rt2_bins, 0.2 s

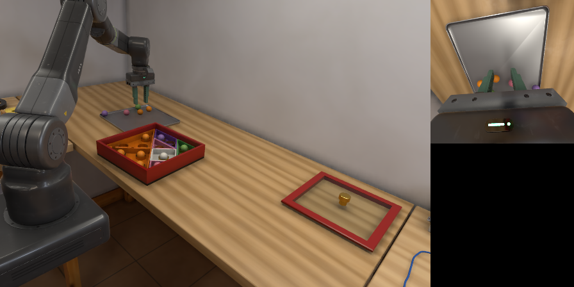R 602 382 92, -1 0 -100, -100 8 1, 38. Base. Camera -121 -704 538, 67 59 -44, 69 -72 9

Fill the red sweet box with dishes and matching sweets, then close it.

0 143 155 119 126 128 119 166 128 128 128
